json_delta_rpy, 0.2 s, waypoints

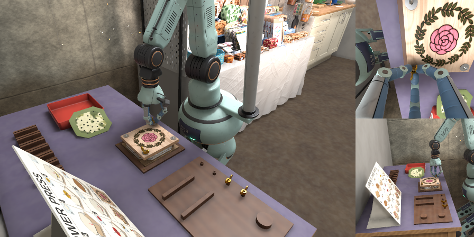R 265 32 66, 0 -1 -100, 86 -52 0, 9, tips 0 -15 145, 10 5 145, -10 6 145. Base. Camera 690 650 560, -56 -62 -54, -75 66 1

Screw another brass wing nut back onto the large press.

{"arm": {"position": {"x": -0.6, "y": -2.6, "z": 0.0}, "rotation": {"roll": 0.0, "pitch": 0.0, "yaw": -28.0}, "grip": 0.00, "thumb": {"thumb_x": 0.0, "thumb_y": 9.0, "thumb_z": -4.3}, "index": {"index_x": -6.2, "index_y": -3.9, "index_z": -3.5}, "middle": {"middle_x": 3.7, "middle_y": -9.6, "middle_z": -3.9}}, "base": {"forward": 0.0, "left": -0.2, "turn_left": 0.0}}
